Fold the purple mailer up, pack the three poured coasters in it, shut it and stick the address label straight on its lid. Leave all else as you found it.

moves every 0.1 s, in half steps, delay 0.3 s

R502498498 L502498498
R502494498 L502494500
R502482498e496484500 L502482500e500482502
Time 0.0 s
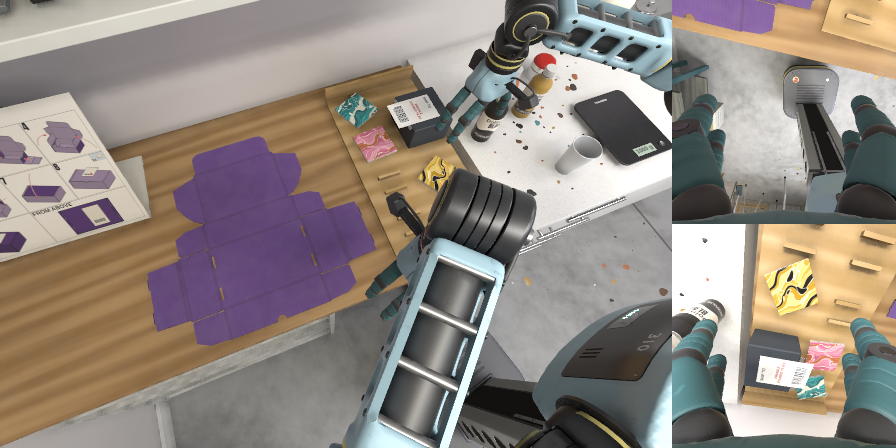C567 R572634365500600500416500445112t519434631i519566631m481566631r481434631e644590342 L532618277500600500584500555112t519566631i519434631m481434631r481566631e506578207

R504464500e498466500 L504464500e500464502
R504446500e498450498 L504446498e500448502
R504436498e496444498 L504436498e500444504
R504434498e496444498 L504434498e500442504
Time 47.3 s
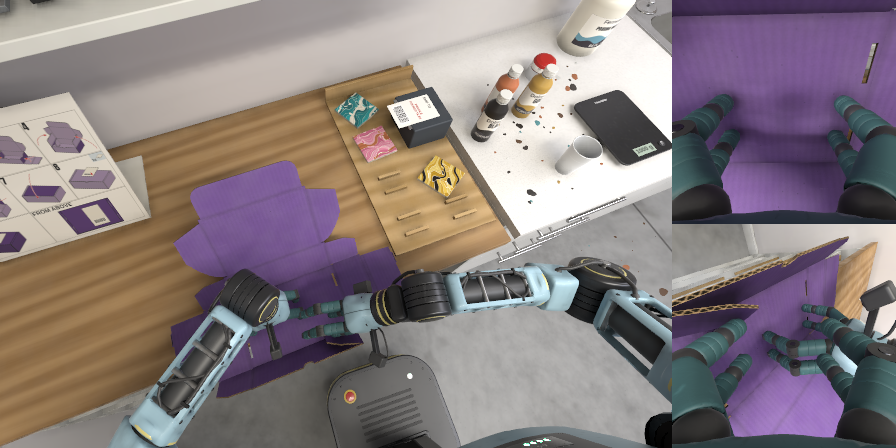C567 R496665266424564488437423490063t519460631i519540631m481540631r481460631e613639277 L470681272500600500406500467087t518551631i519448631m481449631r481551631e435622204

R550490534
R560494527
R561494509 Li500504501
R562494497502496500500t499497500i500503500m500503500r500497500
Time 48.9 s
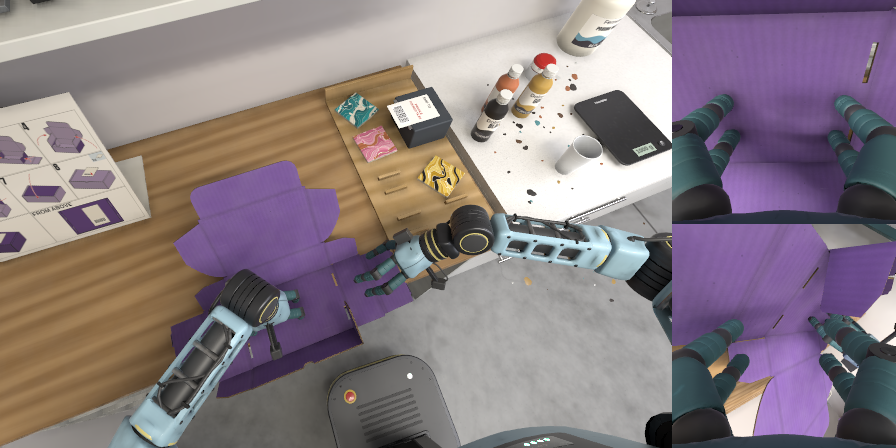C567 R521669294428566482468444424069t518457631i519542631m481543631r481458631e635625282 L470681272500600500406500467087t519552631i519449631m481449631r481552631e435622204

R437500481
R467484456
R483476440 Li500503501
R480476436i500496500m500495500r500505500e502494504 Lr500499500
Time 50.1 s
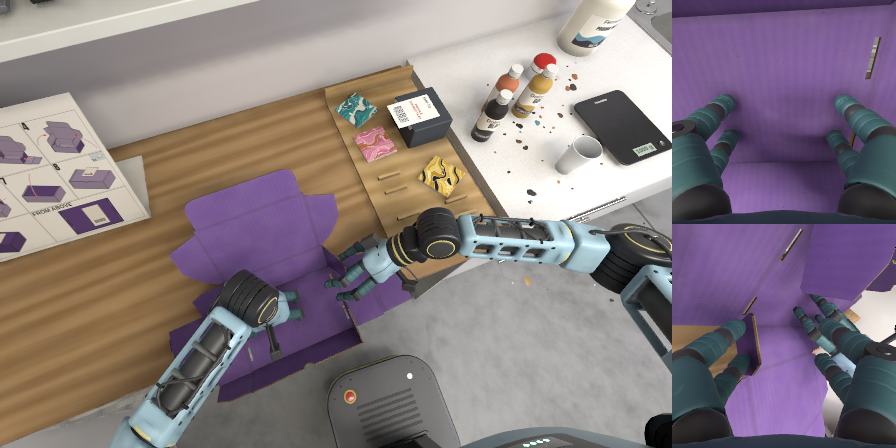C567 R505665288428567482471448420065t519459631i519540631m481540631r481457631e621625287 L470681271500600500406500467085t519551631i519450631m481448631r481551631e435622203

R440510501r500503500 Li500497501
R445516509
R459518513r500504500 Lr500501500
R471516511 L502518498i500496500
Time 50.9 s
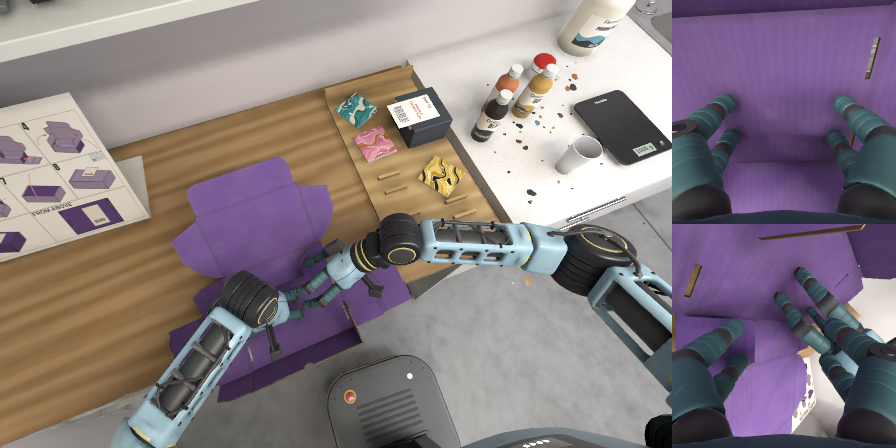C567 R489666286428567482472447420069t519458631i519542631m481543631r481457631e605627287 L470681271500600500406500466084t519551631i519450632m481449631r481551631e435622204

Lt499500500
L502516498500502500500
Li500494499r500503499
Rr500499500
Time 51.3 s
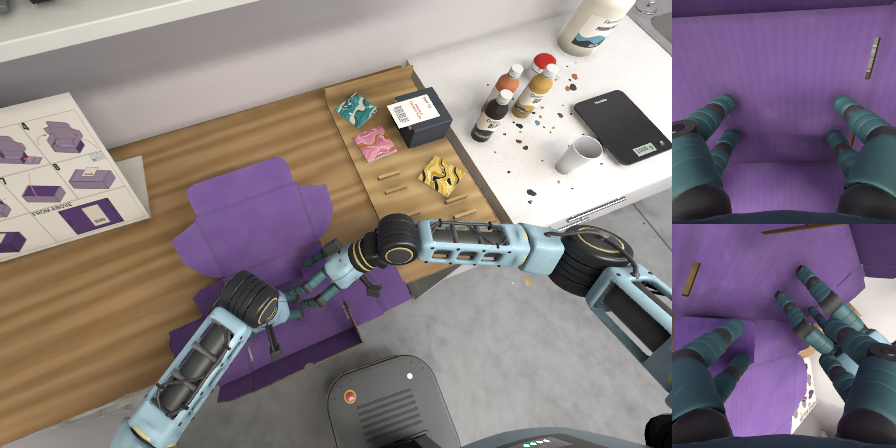C567 R489666287428567482472448420069t519458631i519542631m481543631r481458631e604627287 L470681271500600500406500466085t518551631i519450631m481449631r481551631e435622203

Lt500500501i500494500r500503500
R510494503500496500500t500502500i500497500m500497500r500504500 Lt500500501
R531484504500490500500t500506500i500491500m500491500r500509500 Li500501501r500500501
R552482514500488500500t500508499i500487499m500487499r500513499 Li500504500r500498500
R567490524t500510499i500486499m500485499r500514499 Lm500499501
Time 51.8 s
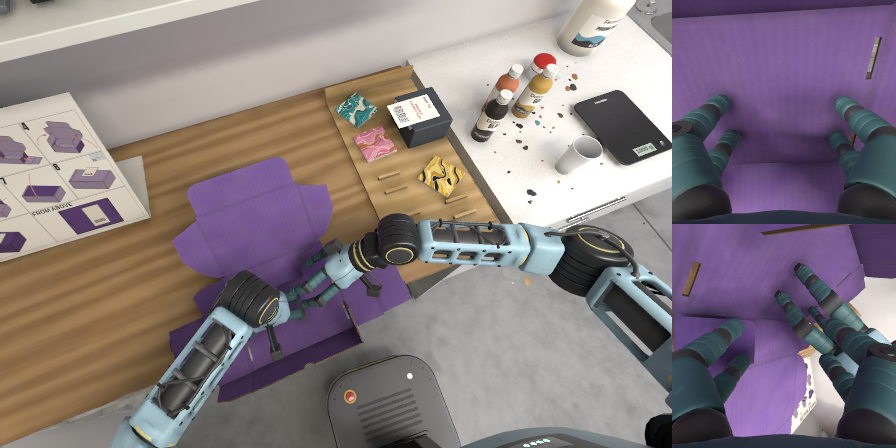C567 R489666287428567482472448420069t519458631i519542631m481543631r481458631e604627287 L470681271500600500406500467090t518551631i519445631m481449631r481553631e435622204

R558500529499504490500t500509499i500488498m500488498r500512498 Li500505500
R530508529501520474500t500511499i500487498m500487498r500512498 Lt501500500
R501510526501534460500t500510499i500488498m500488498r500512498e462460523
R482506522502544451500t500509499i500490498m500490498r500511498 Li500501500
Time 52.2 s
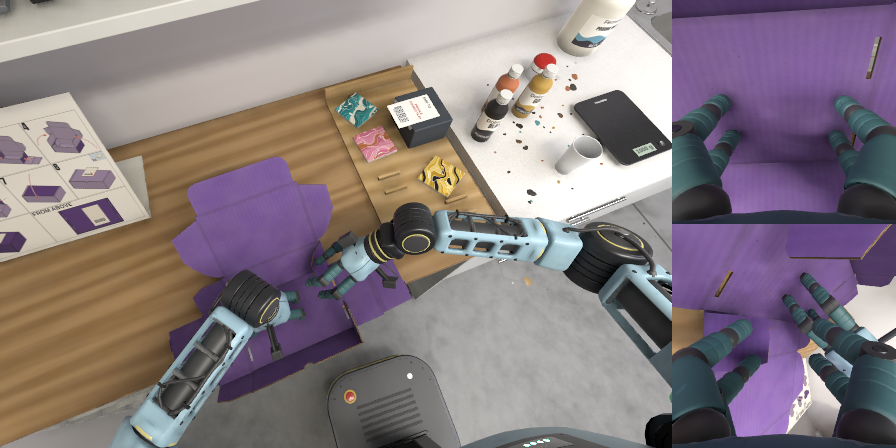C567 R497664290429567479475448418047t519467630i519530631m481530631r481471630e610626288 L470681271500600500406500467089t518552631i519447631m481449631r481552631e435622204

R480504518504548447500t500508499i500491498m500491498r500509498 Lm500497500
R482504516506550447500i500495499m500495499r500505499 Lt500499500i500500501
R486504514506550447500t500501500i500500501m500500501r500500501
R487506512504548447500t500499501
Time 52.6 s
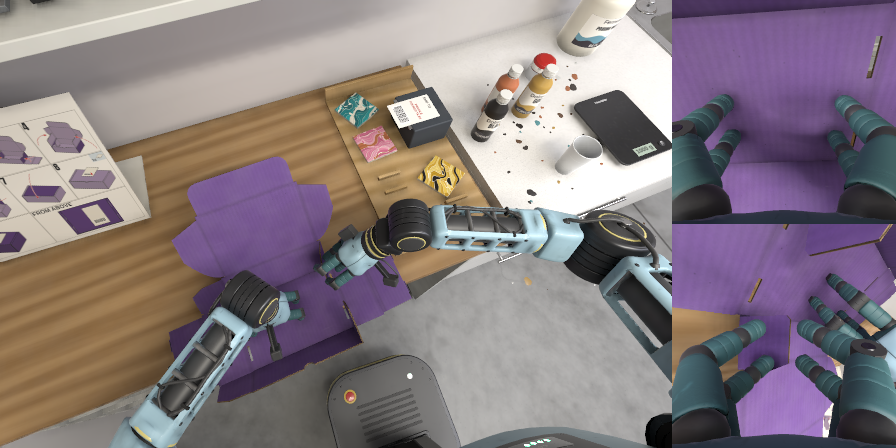C567 R499666294443581491450457425024t519478629i519518628m481518628r481484628e608621290 L470681271500600500405500467087t519552631i519449631m481449631r481551631e435622203

R489508511504548447500t500502501i500499501m500499501r500501501
R493510513506548447500t500504500i500496500m500496500r500503500 Lt500500501
R499510512505540457500t500505499i500493499m500493499r500505499
R505512511505526473500t500505498i500490498m500490497r500507498 L502516498i500501500
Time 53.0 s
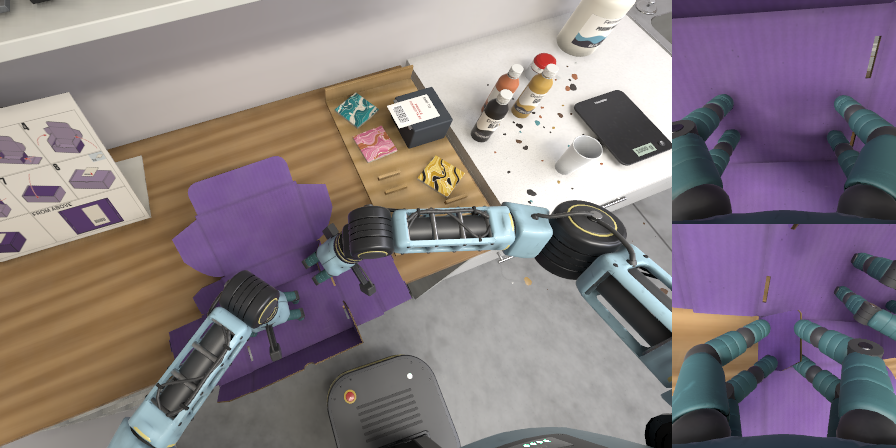C567 R496667297470595506421478443021t519481630i519517629m481516629r481486629e592614291 L470681271500600500405500467087t519551631i519448631m481449631r481551631e435622203

R512512513t500505499i500489498m500490497r500507498 L502518498
R514514512m500491497 Lt501502500
R514516512t500503500m500493498r500504499
R512516513502500498500i500501503m500496499 Lt501502500
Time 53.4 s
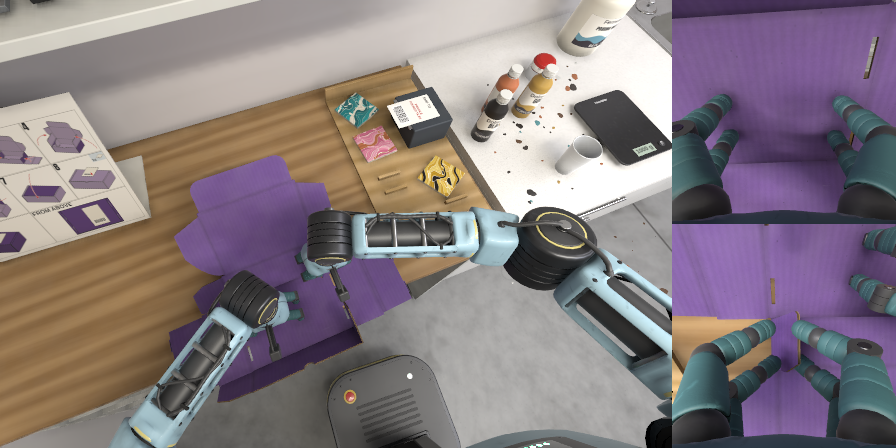C567 R496667297493599512408498461010t519486629i519512627m481514629r481491628e576609287 L470681271500600500406500467087t518550631i519447631m481447631r481551631e435622204

R509516511i500503504 Li500501500
R507516509
R505516507 Lm500499500
hold
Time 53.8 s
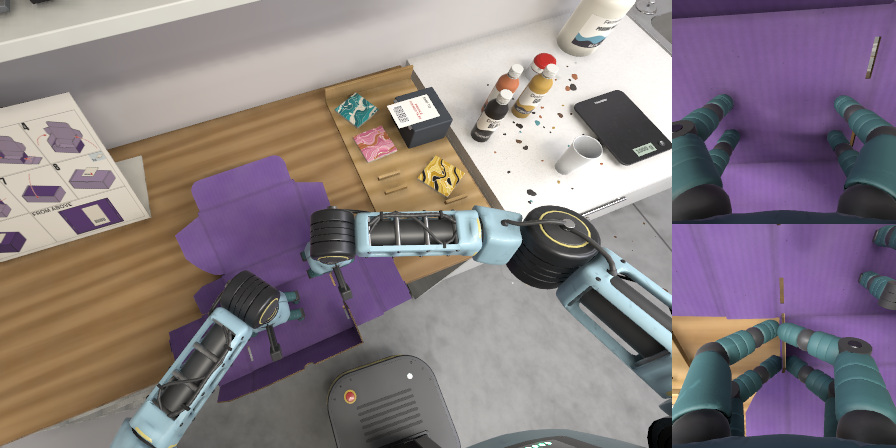C567 R498666298494599513407500462000t519489628i519502622m481508628r481492628e577609287 L470681271500600500406500467087t518551631i519448631m481448631r481551631e435622204

R500518502500500500500
R502520496500504500500 Li500501501
R503524488500508500500
R504528481500512500500
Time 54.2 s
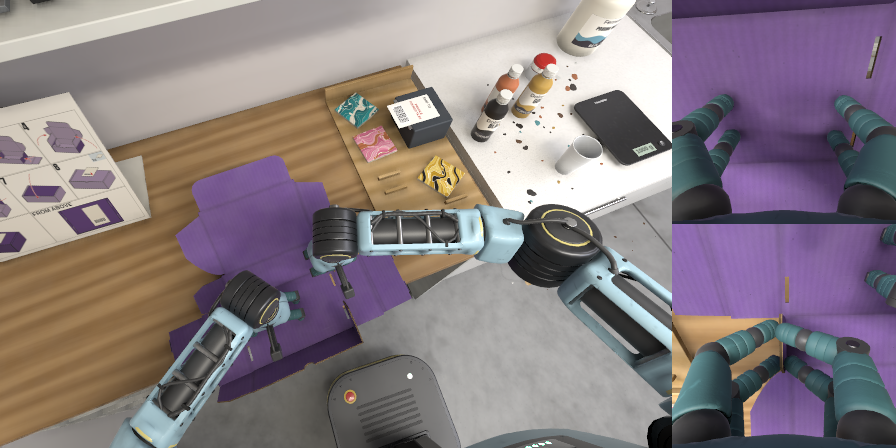C567 R499666299495599513407500462000t519489629i519501622m481507627r481491628e578609287 L470681271500600500405500467087t518552631i519449631m481449631r481551631e435622204

R503532477500514500500t500504499i500504505m500496499r500507498 Lm500498500
R501532474500518502500i500497501r500506499
R503530471500520502500i500493497r500504499
R503534473498520500500 L500516498
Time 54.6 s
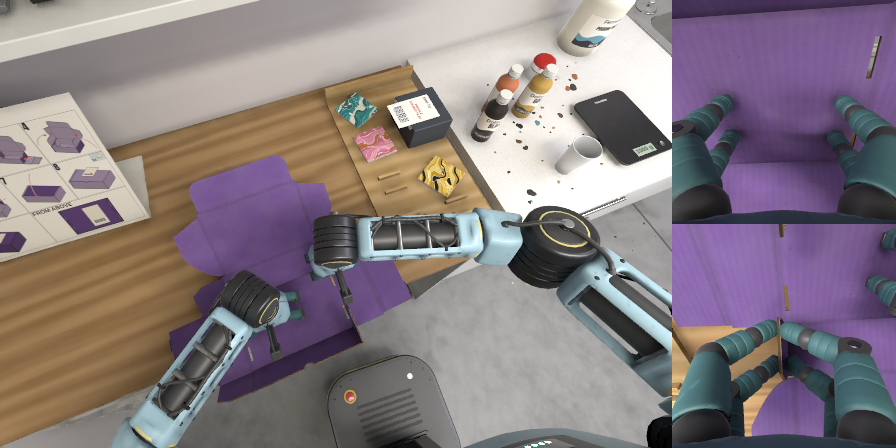C567 R500669297496599514405501468001t519488629i519505626m481508628r481492628e578610287 L470681271500600500405500467087t519552631i519449631m481449631r481551631e435622204

R502538480498516500500m500494498r500503499
R501540488498510500500e497516492 Lt501502500
R501542494t500503499e499512494
R502540500i500494497
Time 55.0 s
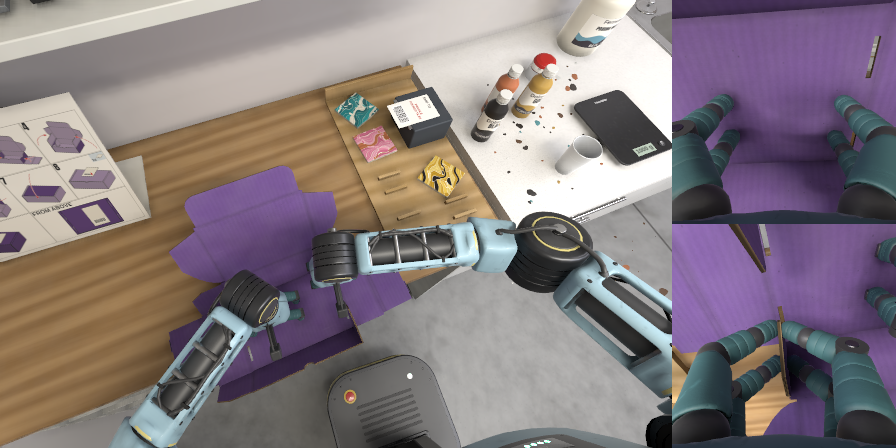C567 R500673293497599514402500479000t519489629i519505626m481509628r481493628e578613286 L470681271500600500405500468087t519551631i519448631m481449631r481551631e435622204

R500536502
R500532504
R500524502 Lt500502500
R500520502i500500501r500506498
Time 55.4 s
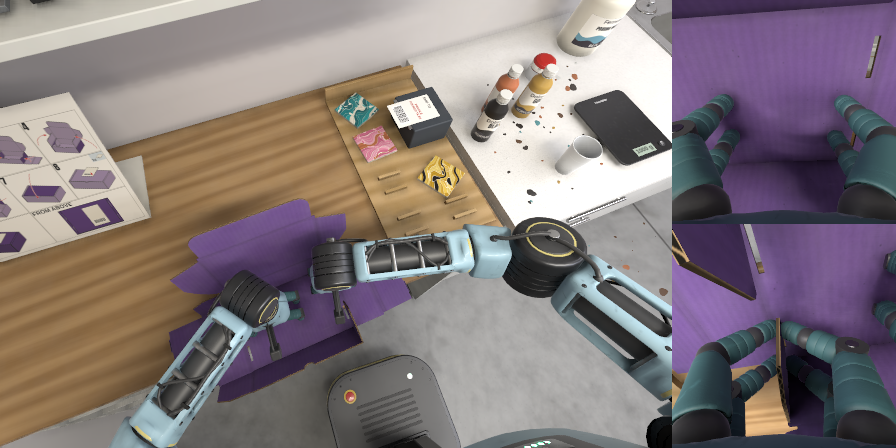C567 R500679291498599514402500482000t519489629i519504626m481508628r481493628e577615285 L470681271500600500405500468087t519551631i519448631m481448631r481551631e435622204

hold
hold
L496502496500492500500t500505500i500497500m500496500r500504500
L487486493502486500500t500502501i500500501m500499501r500501501
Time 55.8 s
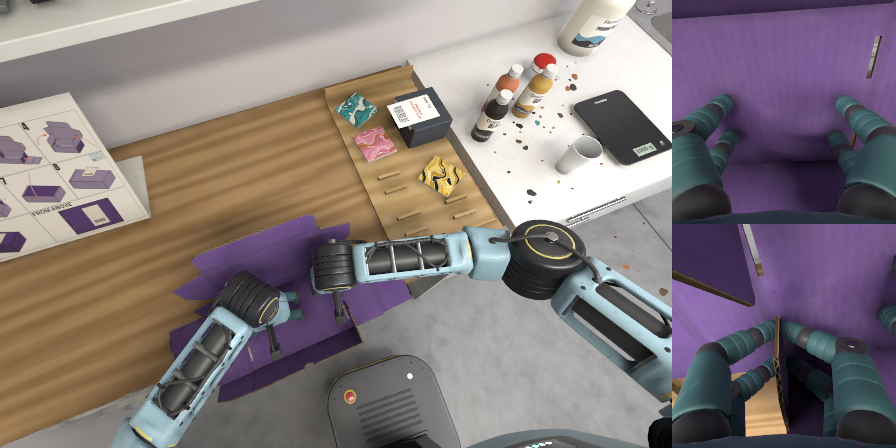C567 R501680291498599514402501482000t519489628i519505626m481508628r481493628e577616284 L470681271500600500405500467087t519552631i519449631m481448631r481551631e435622204

R498518502 L457468481507494493500
L424454467516508484500t500495501i500507501m500507501r500492501
L400456453527528473500t500486500i500519500m500520500r500479500
L391462450538542463500t500498499i500502499m500502499r500497499
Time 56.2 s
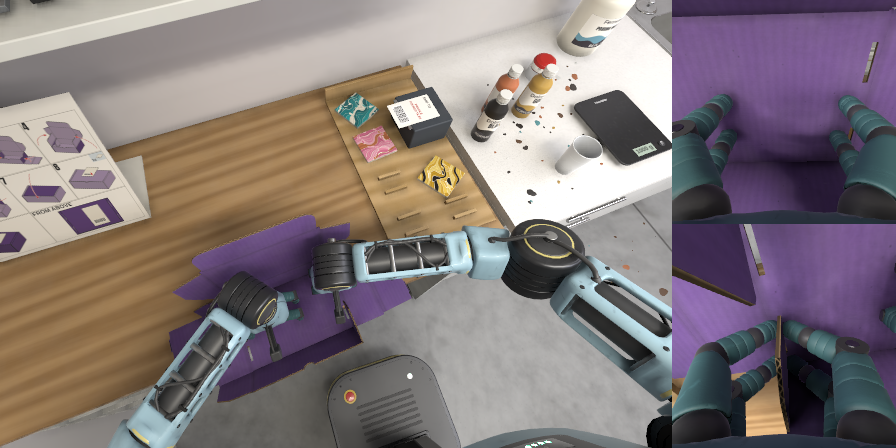C567 R501680291498599514402501482000t519490628i519506627m481508628r481493628e577616284 L469680270501600501407501463091t519555631i519448631m481446631r481553631e435622203

L390466457545548456500t500498499i500501499m500501499r500498499
L389468467549548456500t500497499i500498499m500500499r500502499
L391472483551548456500t500495500i500508500m500508500r500492500
L397480496551546458500t500496500i500502500m500503500r500498500
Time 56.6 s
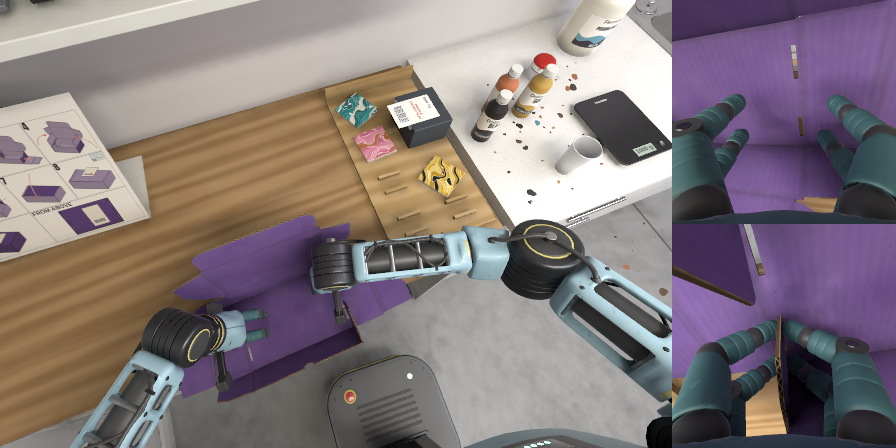C567 R501680291499599514402501482000t519490628i519506627m481508628r481493628e577616284 L454673262518597514404521481073t519547632i519458632m481456632r481542632e428603186

L409488513551546458500t500493500i500511500m500510500r500489500
L423494527548544460500t500499500i500498500m500499500r500503500
L456504554533530472500
L493512577
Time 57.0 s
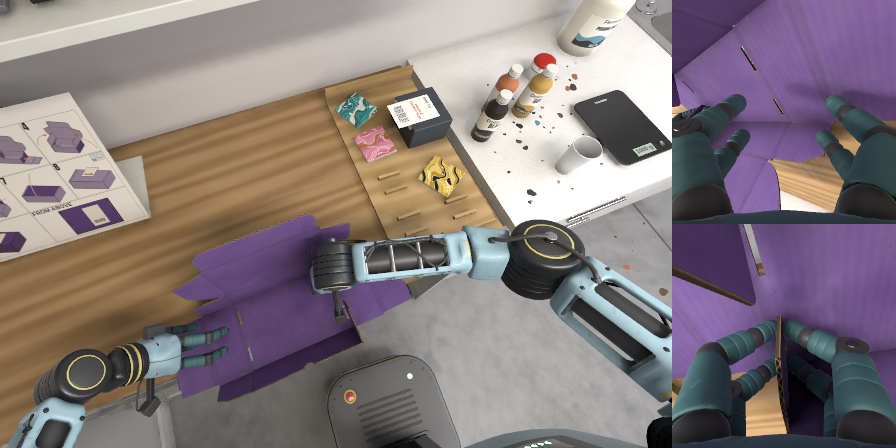C567 R501680291498599514402501482000t519490628i519506627m481508628r481493628e577616284 L437669259548582531412545517068t519543631i519459632m481458632r481540631e429587177

L537516578505506495500
L568510562
L569506518
L556502477
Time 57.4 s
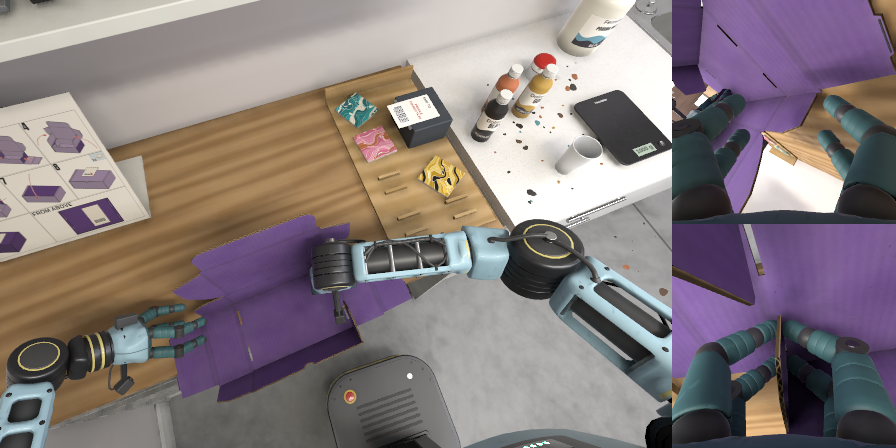C567 R500680291499599513402501482000t519490628i519506627m481508628r481493628e577616284 L431669268565567535425553539068t519542631i519459632m481458632r481542631e428602185

L545502452
L546500450
L553502457
L554502465
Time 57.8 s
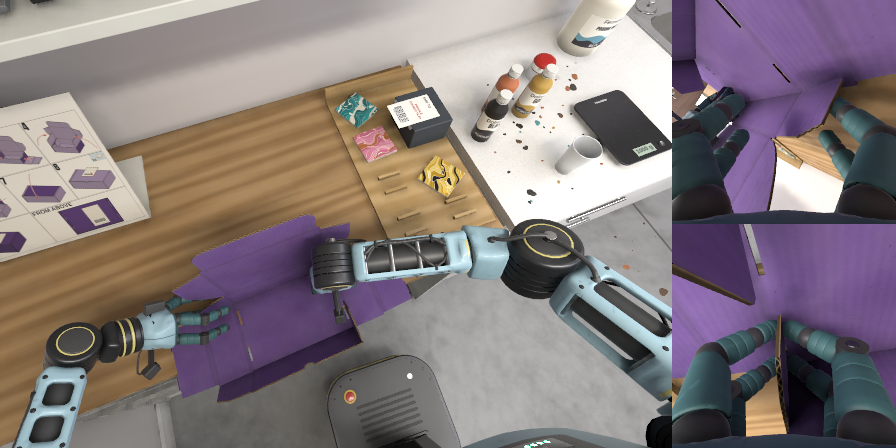C567 R501680291498599513402501482000t519490628i519506627m481508628r481493628e577616284 L441669271565567535425552540069t519543631i519458632m481458632r481543631e429604186

L551500472
L547500474
L550500480
L555500485
